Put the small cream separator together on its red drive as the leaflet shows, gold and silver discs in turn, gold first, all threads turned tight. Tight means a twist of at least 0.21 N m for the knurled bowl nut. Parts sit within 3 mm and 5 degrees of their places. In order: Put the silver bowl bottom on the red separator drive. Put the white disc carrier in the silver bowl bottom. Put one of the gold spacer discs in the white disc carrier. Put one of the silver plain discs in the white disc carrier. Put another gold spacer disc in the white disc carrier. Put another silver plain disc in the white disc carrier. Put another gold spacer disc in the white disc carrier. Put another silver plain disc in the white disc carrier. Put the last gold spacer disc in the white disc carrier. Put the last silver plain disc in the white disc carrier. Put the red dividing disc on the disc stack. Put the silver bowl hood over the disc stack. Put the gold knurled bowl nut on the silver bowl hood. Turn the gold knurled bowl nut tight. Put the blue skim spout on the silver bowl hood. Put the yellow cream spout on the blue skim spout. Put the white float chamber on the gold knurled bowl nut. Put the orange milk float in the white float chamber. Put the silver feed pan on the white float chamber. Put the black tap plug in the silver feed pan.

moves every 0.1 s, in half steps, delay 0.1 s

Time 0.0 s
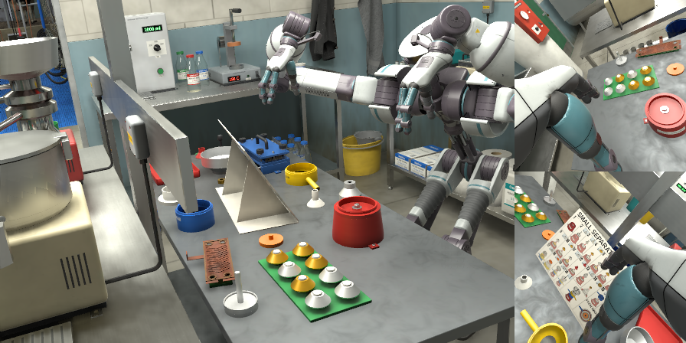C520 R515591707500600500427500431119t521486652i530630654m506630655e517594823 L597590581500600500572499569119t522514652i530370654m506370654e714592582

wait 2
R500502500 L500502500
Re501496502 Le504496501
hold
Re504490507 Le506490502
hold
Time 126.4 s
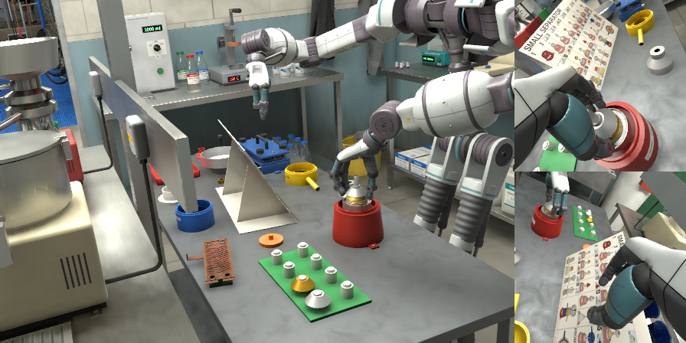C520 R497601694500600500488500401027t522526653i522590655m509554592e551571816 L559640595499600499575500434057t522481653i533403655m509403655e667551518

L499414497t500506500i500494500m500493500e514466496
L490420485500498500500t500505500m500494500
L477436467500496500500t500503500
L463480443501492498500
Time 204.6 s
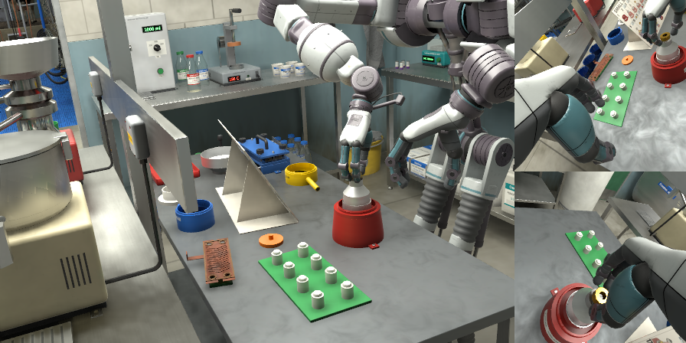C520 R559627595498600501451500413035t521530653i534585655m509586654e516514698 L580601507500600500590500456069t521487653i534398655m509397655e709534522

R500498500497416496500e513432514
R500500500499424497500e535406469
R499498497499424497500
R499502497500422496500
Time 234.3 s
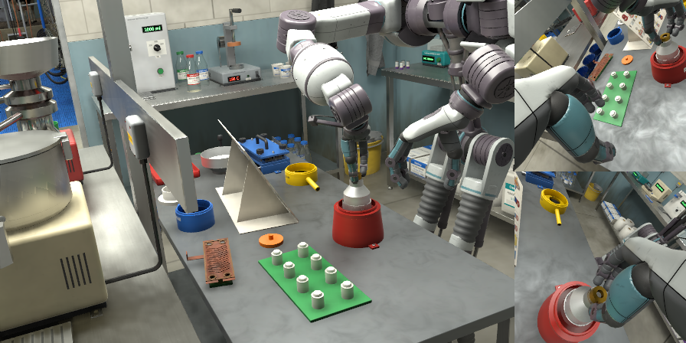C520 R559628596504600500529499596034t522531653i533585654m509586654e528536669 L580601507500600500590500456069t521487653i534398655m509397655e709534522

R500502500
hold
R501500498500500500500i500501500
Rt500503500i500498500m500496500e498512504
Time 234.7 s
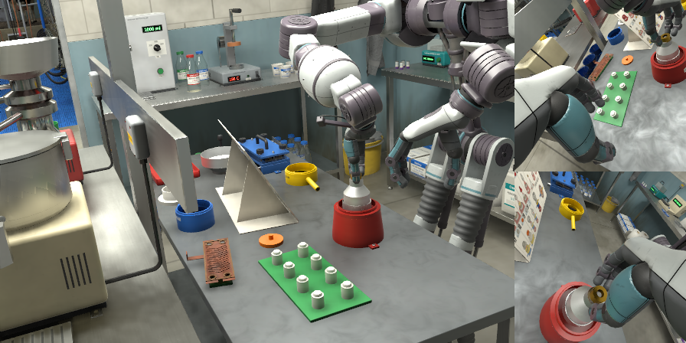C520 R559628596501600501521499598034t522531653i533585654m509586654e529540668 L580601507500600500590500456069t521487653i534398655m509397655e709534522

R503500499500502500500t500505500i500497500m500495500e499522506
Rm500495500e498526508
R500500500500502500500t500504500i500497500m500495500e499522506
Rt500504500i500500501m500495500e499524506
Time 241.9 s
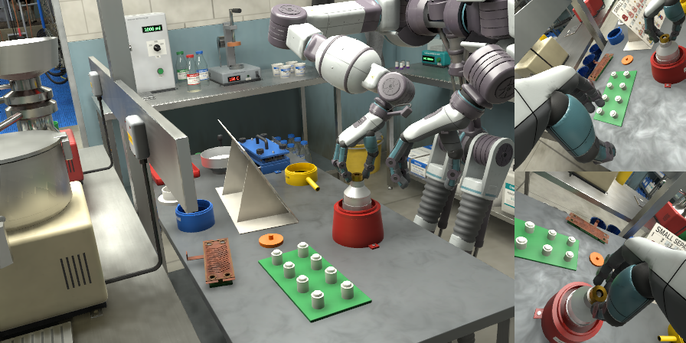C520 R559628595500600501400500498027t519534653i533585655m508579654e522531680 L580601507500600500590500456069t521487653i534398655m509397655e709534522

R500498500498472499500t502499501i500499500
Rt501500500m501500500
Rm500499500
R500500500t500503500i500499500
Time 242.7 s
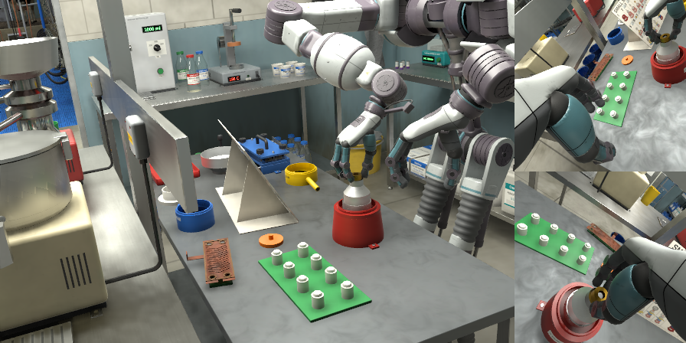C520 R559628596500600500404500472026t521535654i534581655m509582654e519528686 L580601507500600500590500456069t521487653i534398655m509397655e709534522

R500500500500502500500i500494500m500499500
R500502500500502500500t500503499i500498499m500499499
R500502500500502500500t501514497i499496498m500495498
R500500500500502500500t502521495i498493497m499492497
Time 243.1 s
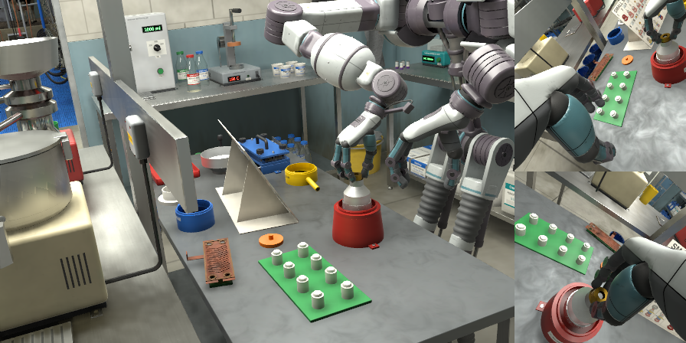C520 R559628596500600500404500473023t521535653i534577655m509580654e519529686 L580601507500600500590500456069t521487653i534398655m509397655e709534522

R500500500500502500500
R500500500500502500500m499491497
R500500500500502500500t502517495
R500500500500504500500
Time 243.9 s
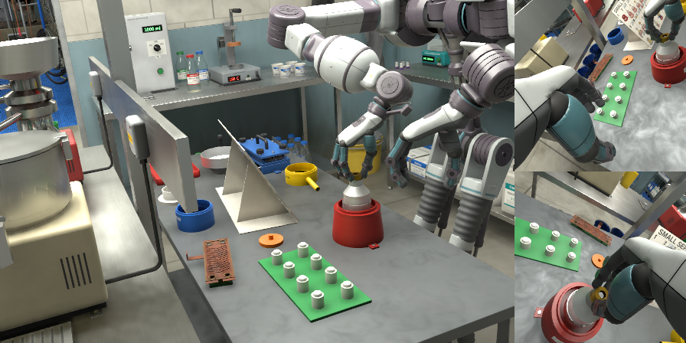C520 R559628596500600500400500500020t519538653i534576654m508581655e521532682 L580601507500600500590500456069t521487653i534398655m509397655e709534522

R500500500502556501500t507522493i499490497m500487494
R501500503503526499500t509523493i498491497m499484494
hold
Rt511523493
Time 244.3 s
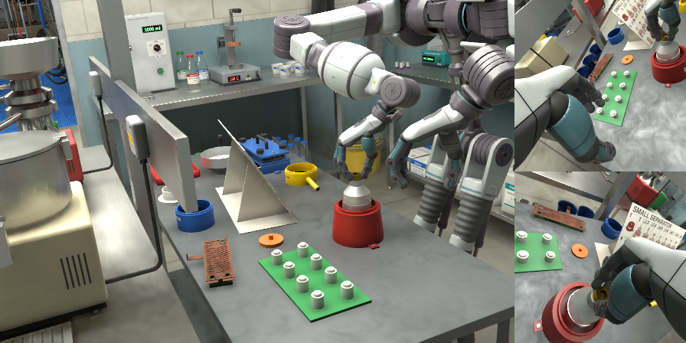C520 R559628595500600501405500531019t516539652i534575654m510583655e524539676 L580602506500600500590500456069t521487653i534398655m509397655e709534522

Rt510521494i498492498m499487495
R501500503t505509498i499497499m500494498
R501500503500500500500t499500500i500500499m500501500
Rt500499500i500501500
R501500503500498500500m500501500
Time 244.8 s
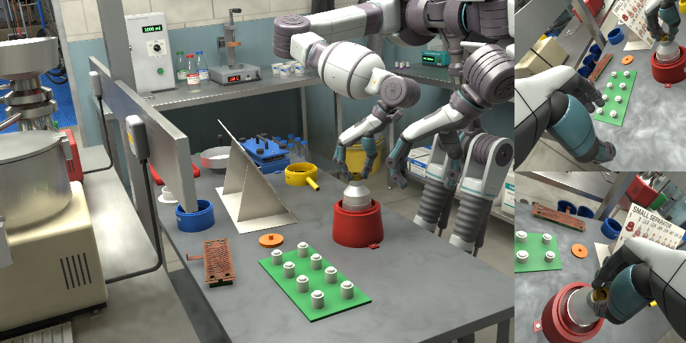C520 R559628595500600501405500531021t515538652i534576654m510583655e524539675 L580601507500600500590500456069t521487653i534398655m509397655e709534522

R501500503500474500500t501499500i500501500m500501500e493476510
R499500502500444500500t500499500i500501500m500502500
R499500502500424500500t501494500i500506500m500505500e476450544
R499500502498418499500t504493500i499507500m500503499
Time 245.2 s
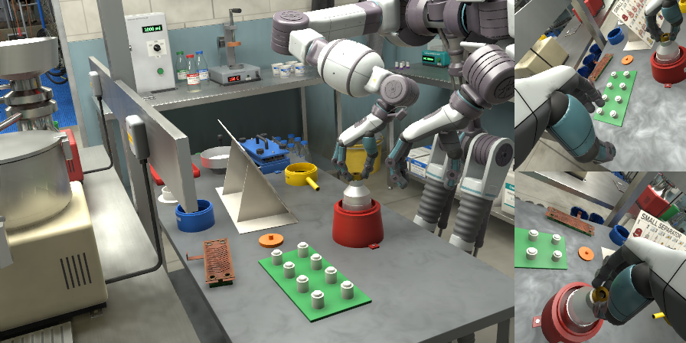C520 R559628595500600501401500513025t516536653i534578654m510584655e523535678 L580602507500600500590500456069t521487653i534398655m509397655e709534522

R500498500498440499500t505495500i499507500m500500499e481462544
R502498501498472499500t504498500i500503500
Rt502501500
R501500498
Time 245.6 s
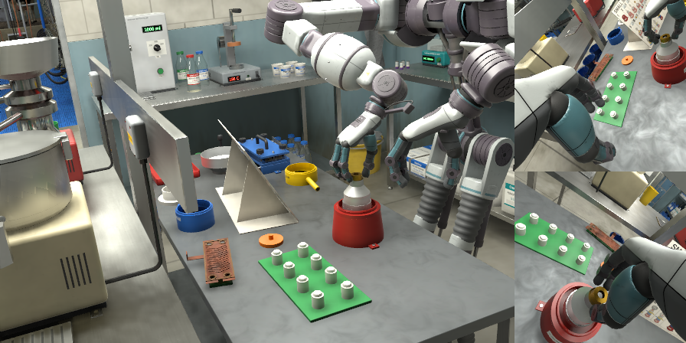C520 R559628596500600500404500472036t520530653i533586654m510586655e519528685 L580601507500600500590500456069t521487653i534398655m509397655e709534522

hold
hold
hold
R497498501
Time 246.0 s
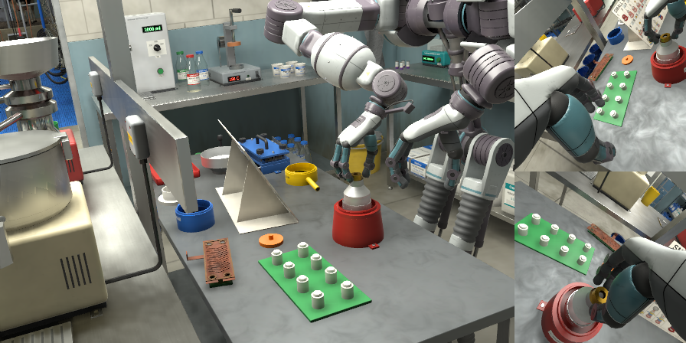C520 R559628596500600500404500472035t521531653i534586654m510586654e519528686 L580601507500600500590500456069t521487653i534398655m509397655e709534522

hold
hold
hold
hold
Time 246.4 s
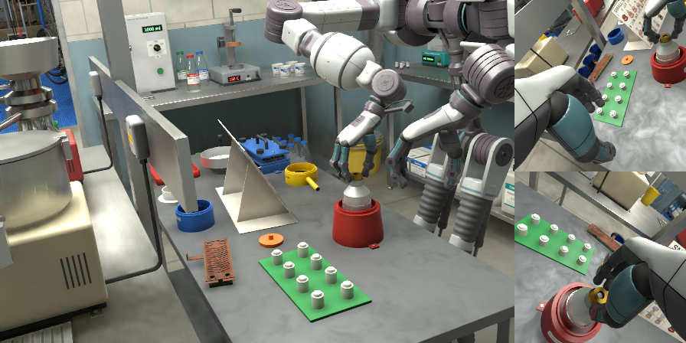C520 R559628596500600500404500472035t521531653i534586654m510586654e519528686 L580601507500600500590500456069t521487653i534398655m509397655e709534522

Rt501501500i500499500m500497500
R499500502500502500500t501504500i500496500m500495500
Rm500495500
R500500500500502500500i500496500m500495500
R500500500500502500500t500503500i500496500m500495500
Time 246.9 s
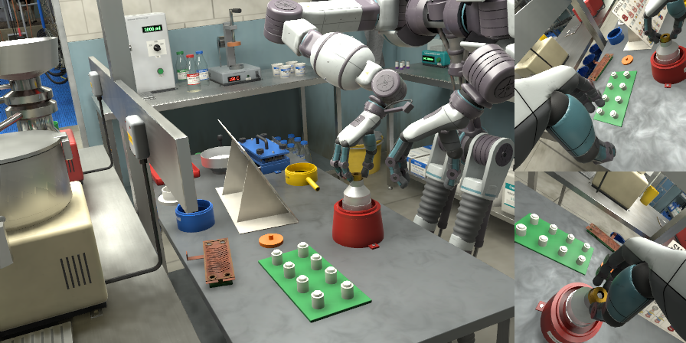C520 R558628596500600500404500472028t522534653i534583654m510582655e519528686 L580601507500600500590500456069t521487653i534398655m509397655e709534522

Rt500498500i500496500m500495500
R500500500500502500500i500496500m500500499
Ri500496500m499501499
R501502498500502500500i500496500
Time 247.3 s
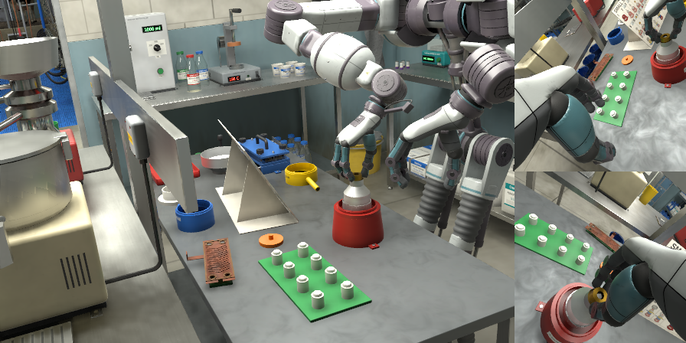C520 R558628596500600500404500474025t521533653i534578654m510578655e519528686 L580601507500600500590500456069t521487653i534398655m509397655e709534522

R500500500500502500500t500503500i499499500m500498500
R502500501t501511498i499496499m500494499
R502500501500508500500t501511498
R500500500501534498500t501511498i499495498m500495498
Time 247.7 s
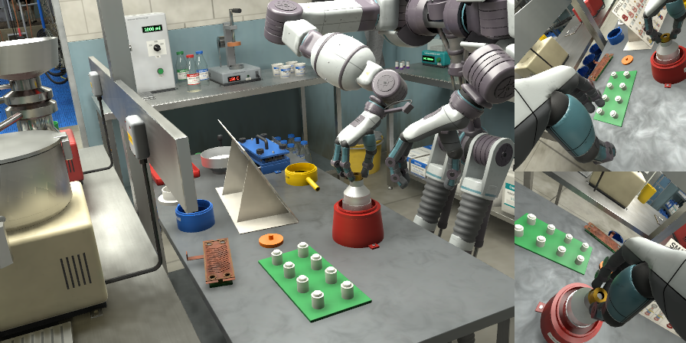C520 R558628596500600500403500475023t522534653i534576655m509578654e519528685 L580601507500600500590500456069t521487653i534398655m509397655e709534522

R500500500501560498500t501512497i499494498m499493497e518534458
R501502498502574501500t502515496i499493497m499491496
R500500500502574501500t504517496m499489496
R501500503502548501500t505518495i498493498m499487495e516530475
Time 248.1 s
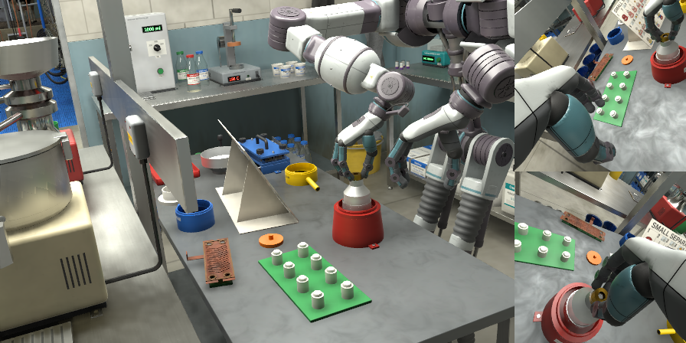C520 R558628596501600500401501511021t519536652i534574654m509580655e522535679 L580601507500600500590500456069t521487653i534398655m509397655e709534522

Rt507520494m499485493
Rt509520494m499484493
hold
R501500503501496498500t509517495i499494498m499487494
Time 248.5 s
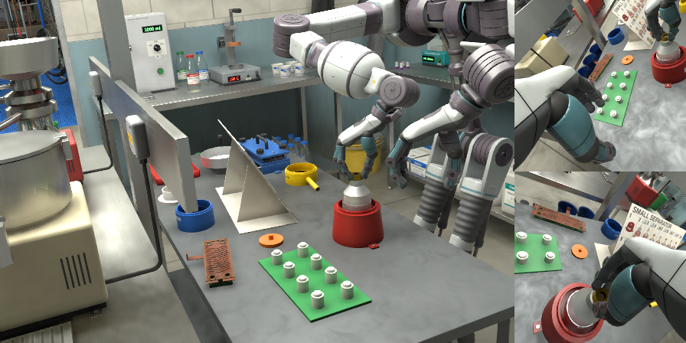C520 R558628595500600500405500531020t517537652i534573654m509581655e524538676 L580601507500600500590500456069t521487653i534398655m509397655e709534522

R502500501501470498500t509513497i499495498m499489495
R502500501500438500500t508510498i499496499m499490496e482460533
R501500503500422500500t506509498i499497499m500491497
R501500503498424499500t503507498m501493497e476452553
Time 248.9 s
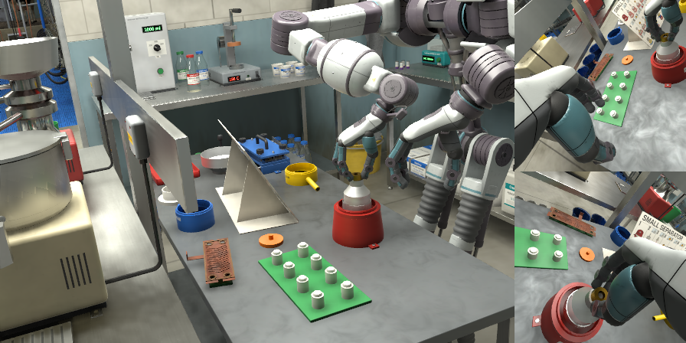C520 R558628596500600501400500510021t522536652i534576654m508579655e523535678 L580601507500600500590500456069t521487653i534398655m509397655e709534522

R499500502498450499500t500507499i498497499
R500500500t499506499
Rt499506499
Rm500495498
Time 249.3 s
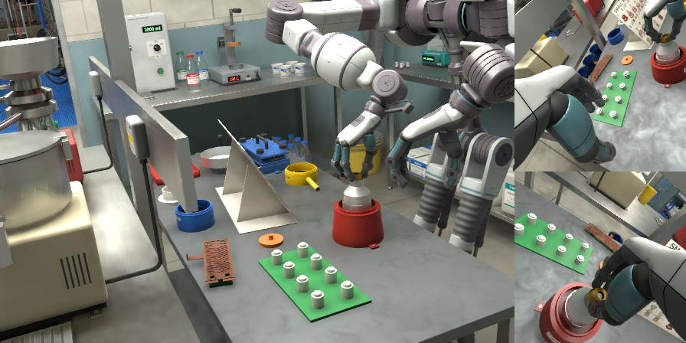C520 R558628596499600500404499474022t524535653i533576654m509578654e520528685 L580601507500600500590500456069t521487653i534398655m509397655e709534522

Rt499506499i500497499
hold
R502500501501498498500t500503499i500499499m500498499
Rt501500500i499500500m499500500
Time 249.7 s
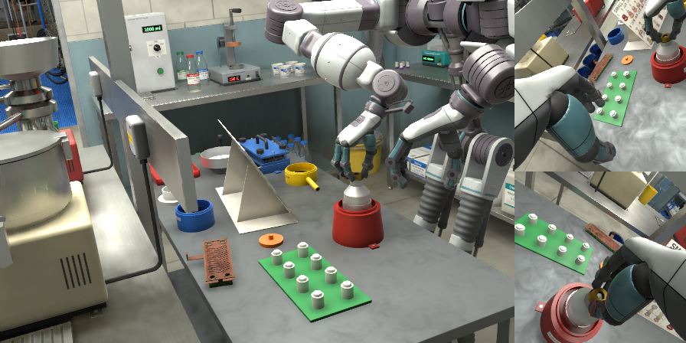C520 R558628596499600500404500474022t524535653i533576654m509578654e519528685 L580601507500600500590500456069t521487653i534398655m509397655e709534522

Rt500499500i499501500m500501500
hold
Rt500499500i500501500m500501500
Rt500498500i500502500m500502500
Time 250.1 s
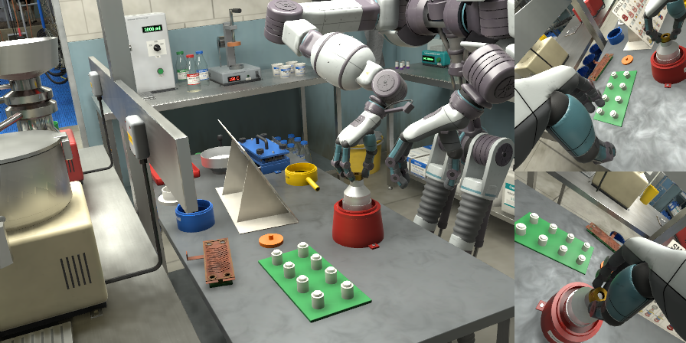C520 R559628596500600501404500473025t524534653i533578654m509580654e519528686 L580601507500600500590500456069t521487653i534398655m509397655e709534522

R500490500t500496500i500504500m500505500
R500472500t500497500i500504500
R498454499t500499500m500502500
R498442499t499500500i500503500m500501500e500462509
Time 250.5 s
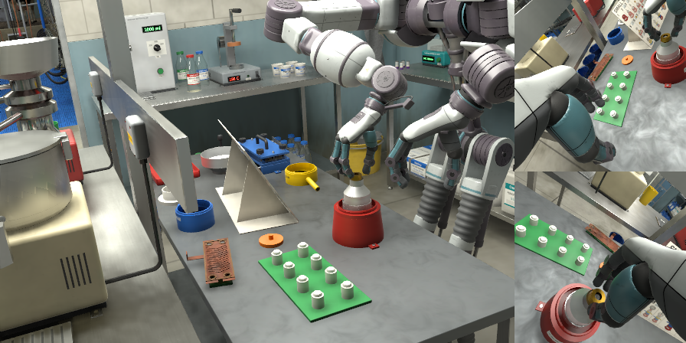C520 R559624596500600501404500473033t524531653i533582654m509584654e519527686 L580601507500600500590500456069t521487653i534398655m509397655e709534522

R500436500t498500500e500456509
R500432500i501502500e500456512
R500442500e500464509
R500454500e501472507
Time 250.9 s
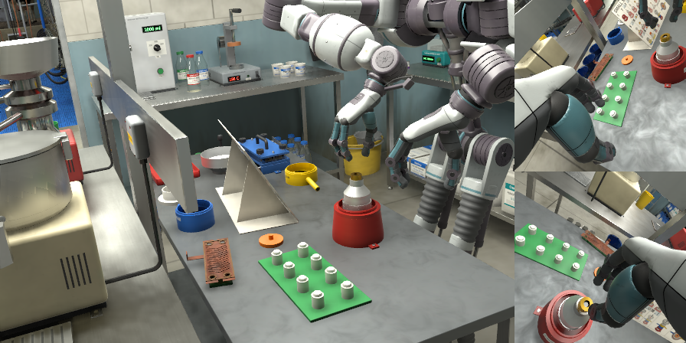C520 R558610596500600500404500473034t522531653i533585654m509585654e519519689 L580601507500600500590500456069t521487653i534398655m509397655e709534522

R502476501500502500500e500488504
R498488499e501492503
R498500499500500500500
R500502500
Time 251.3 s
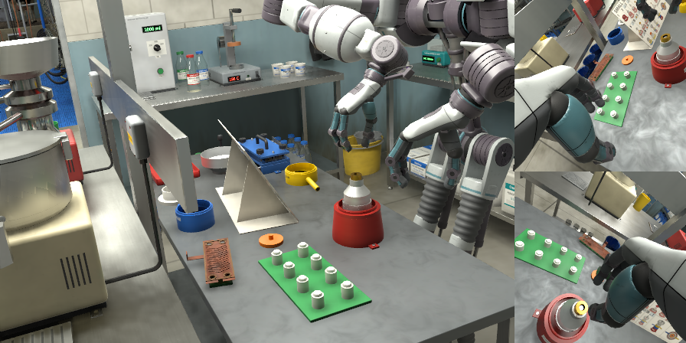C520 R559606596500600500404500474034t522530653i534585654m509585654e519514690 L580601507500600500590500456069t521487653i534398655m509397655e709534522

hold
hold
hold
R500502500
hold
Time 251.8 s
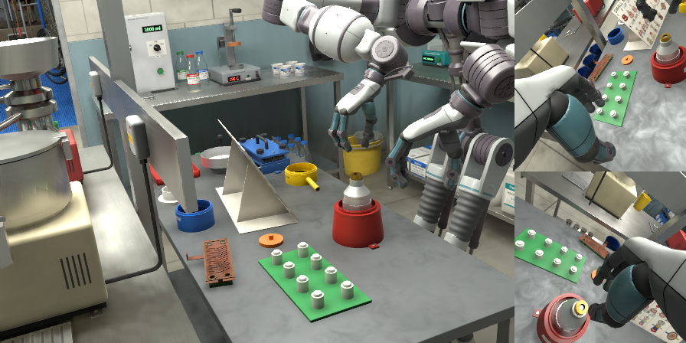C520 R559606596500600500404500473034t522530653i534585654m509585654e519514690 L580601507500600500590500456069t521487653i534398655m509397655e709534522

hold
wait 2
B503497500
B507491500
B512485500
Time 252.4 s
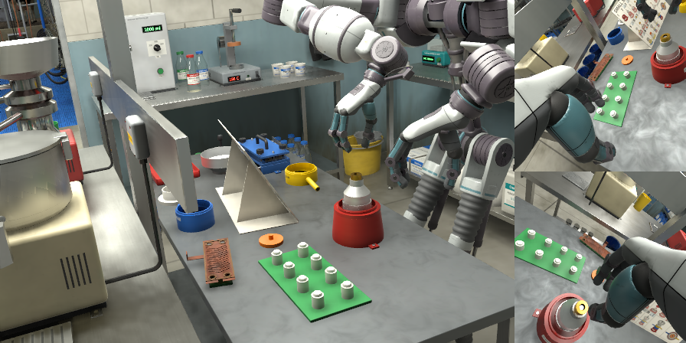C520 R558606596500600500404500473034t522530653i534585654m509585654e519515690 L580601507500600500590500456069t521487653i534398655m509397655e708534522

R494502503 B516479500
B520474499
B523470499
B525467500
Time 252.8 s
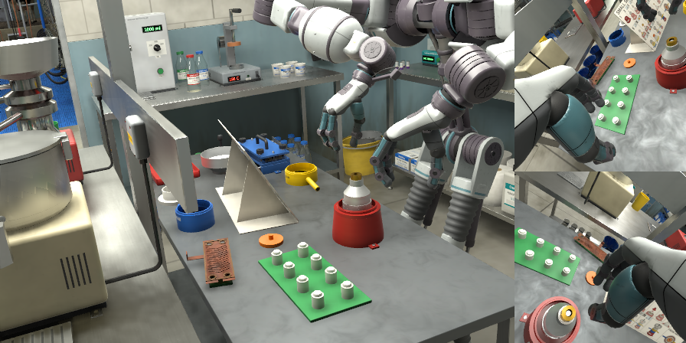C520 R549606601500600500404500473034t522530653i534585654m509585654e510515695 L571601512500600500590500456069t521487653i534398655m509397655e699534527

B527465500
B528463500
B529463500
B528464500
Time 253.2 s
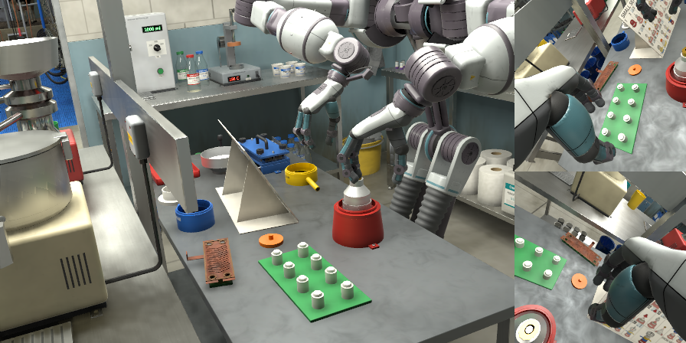C520 R533606610500600500404500473034t522530653i534585654m509585654e494515704 L555601521500600500590500455069t521487653i534398655m509397655e683534536

B526466499
B523469499
B521473500
B517478500
